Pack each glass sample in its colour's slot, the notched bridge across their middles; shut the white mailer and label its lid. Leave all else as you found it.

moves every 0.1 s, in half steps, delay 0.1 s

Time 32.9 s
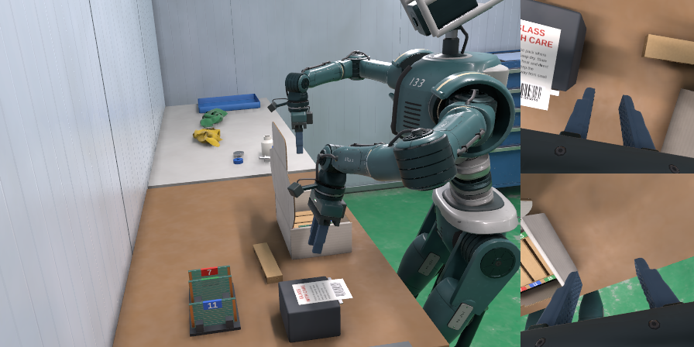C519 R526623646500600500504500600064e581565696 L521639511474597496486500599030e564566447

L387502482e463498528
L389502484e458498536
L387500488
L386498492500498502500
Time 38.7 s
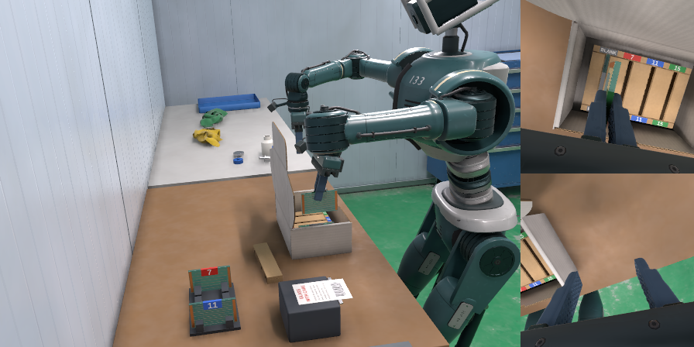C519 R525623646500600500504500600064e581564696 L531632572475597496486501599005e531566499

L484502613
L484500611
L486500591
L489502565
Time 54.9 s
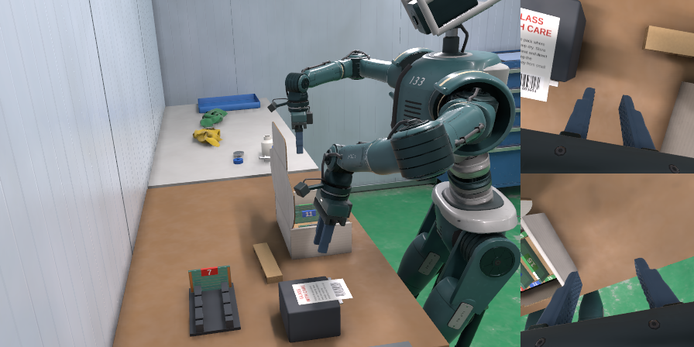C519 R526623646500600500504500600064e581564696 L524639512474597497486500599030e564562447

L386502478e467490527
L385502485e456494537
L386500494
L387500506
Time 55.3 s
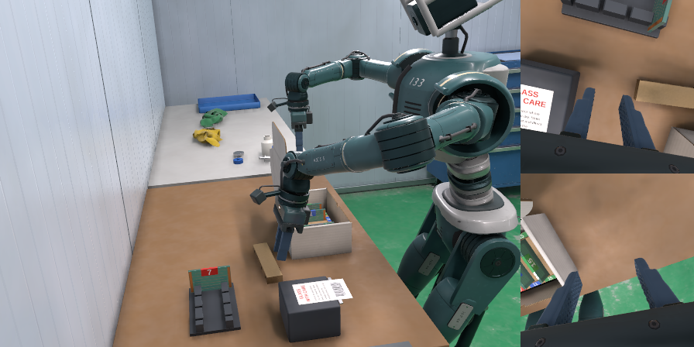C519 R525622646500600500504500600064e581564696 L500640508475597497486500599030e558560452

L387500518
L390498532
L395498539e439508584
L415496539e452510573
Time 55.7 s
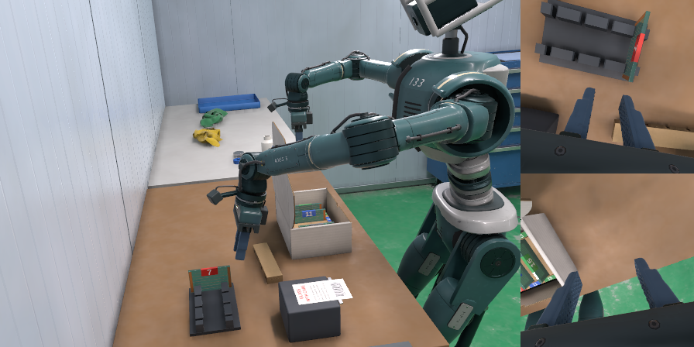C519 R525623646500600500504500600064e581565696 L477639512475597497486499599030e546562464

L440496532498500502500e468508557
L472498519
hold
hold
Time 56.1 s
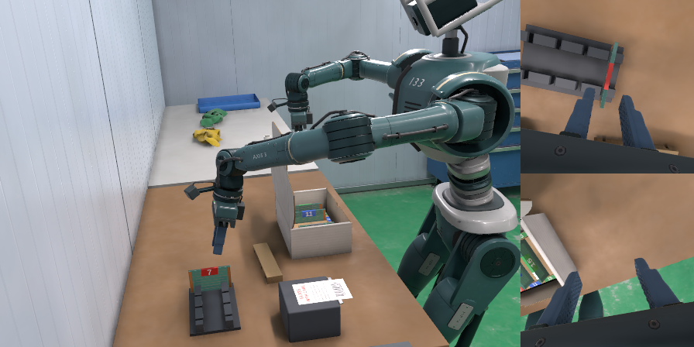C519 R525623646500600500504500600064e581565696 L466639517475597496486500599030e538564476

hold
L492516497
L482536496
L472558495
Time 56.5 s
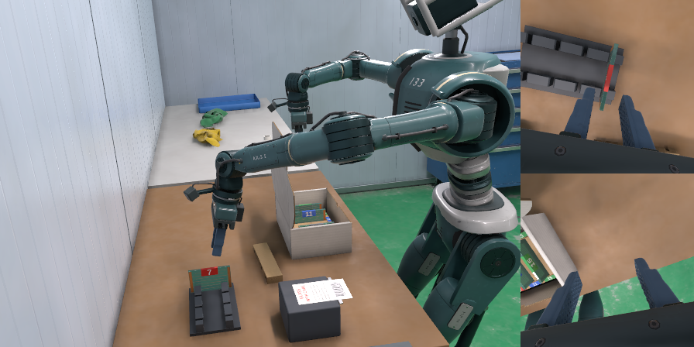C519 R526623646500600500504500600064e581565696 L465641517474597496485500599030e538564477

L468568497
L474564497
L484548498
L492524499
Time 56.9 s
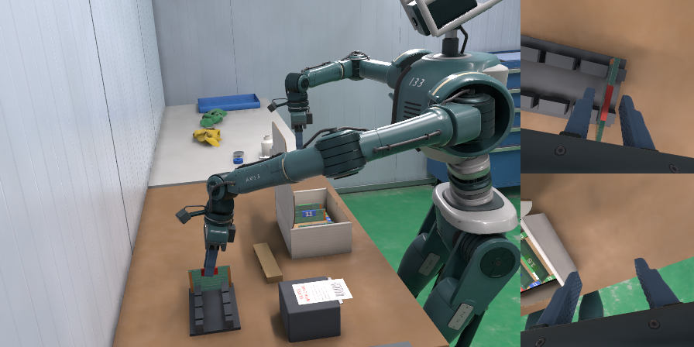C519 R525623646500600500504500600064e581565696 L460654516475597496485500599030e536573484

L498508500
hold
L500500498500500500470
hold
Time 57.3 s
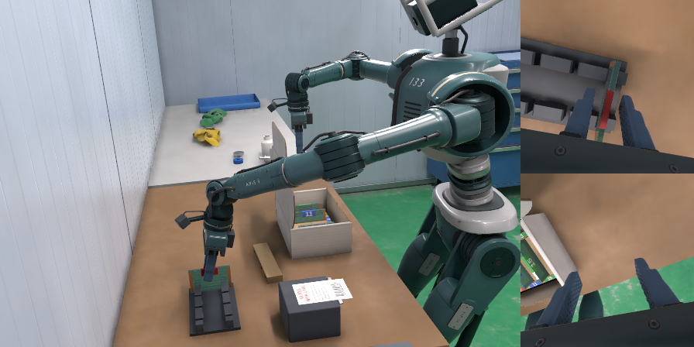C519 R525623646500600500504500600064e581565696 L459656516474597496485500599030e535576485

hold
hold
hold
hold
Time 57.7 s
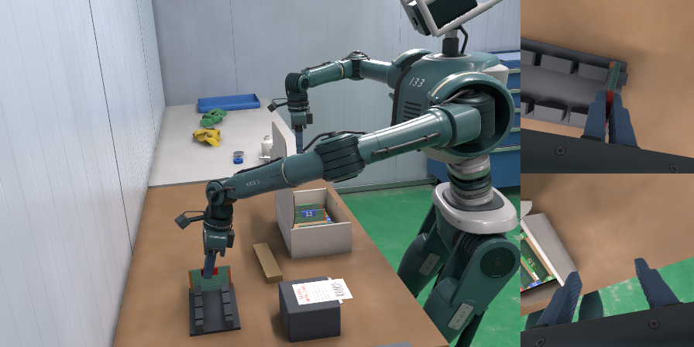C519 R525623646500600500504500600064e581565696 L459656516474597496485500599005e535576485

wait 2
L500484500
L502466500
L506442499e504458480
L517430494
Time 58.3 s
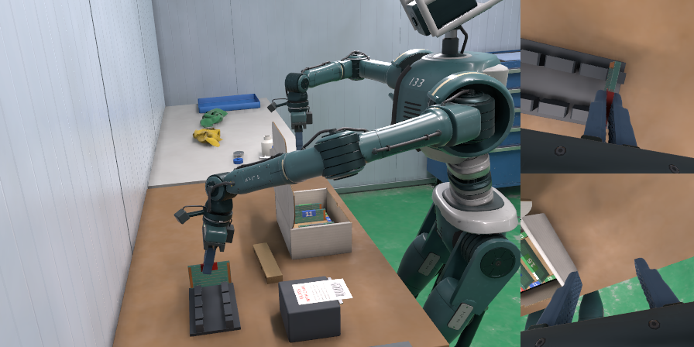C519 R525623646500600500504500600064e581565696 L459651516474597496486500599005e535574484

L540424484
L565430477
L584450467
L596470464e557468418
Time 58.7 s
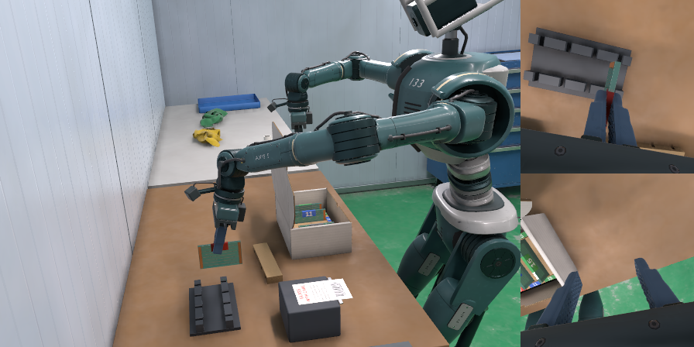C519 R525623646500600500504500600064e581565696 L469636512474596496486500599005e540563473

L604488469e561476424
L607494477e562486430
L610498490e557496442
L610496502e549498455
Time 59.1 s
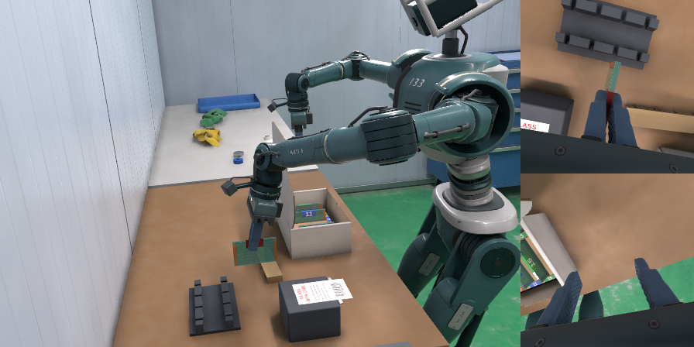C519 R525623646500600500504500600064e581565696 L491633507473596496486500599005e552558457

L609498514500500498500e542500464
L608498520e535500474
L608498522e531500477
L608498524e526502481
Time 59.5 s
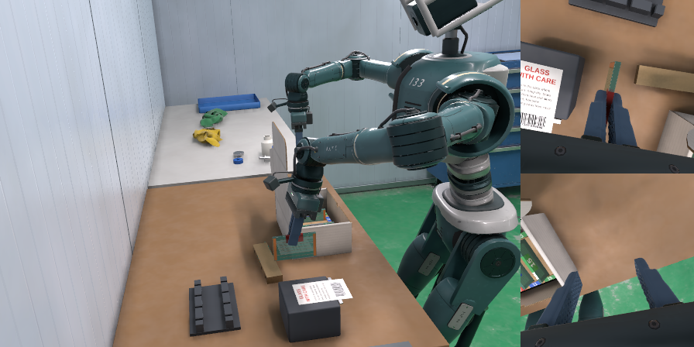C519 R525623646500600500504500600064e581565696 L514633509474596496486500599005e562558449

L603496535e509500491
L593498548
L566500574500502498500
L538502593
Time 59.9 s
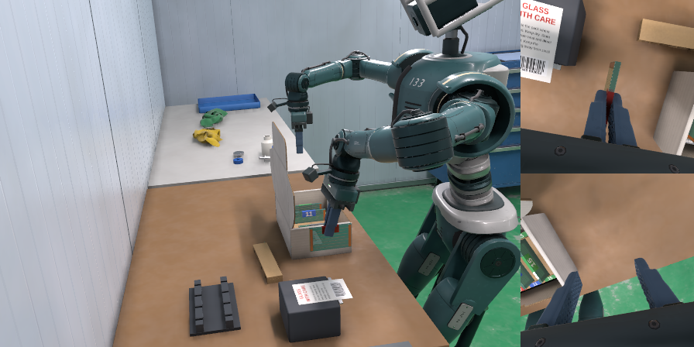C519 R526622646500600500504500600064e581565696 L534632517474596496486500599005e563558448

L511500606e403490600
L494500610e409492613
L484502611e423498616
L484502609e438502612
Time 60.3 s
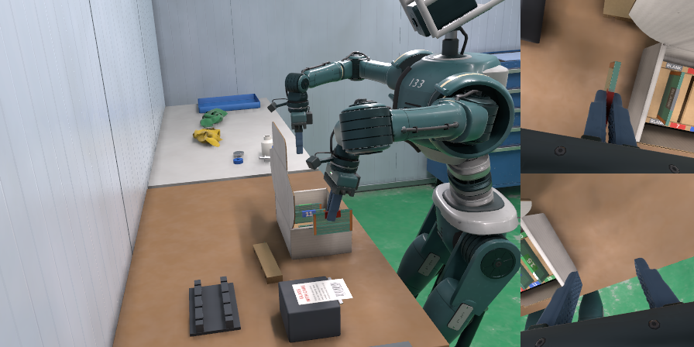C519 R525623646500600500504500600064e581565696 L536632539475597496486500599005e545557467

L484502609
L484502609
L484504609
L485502605
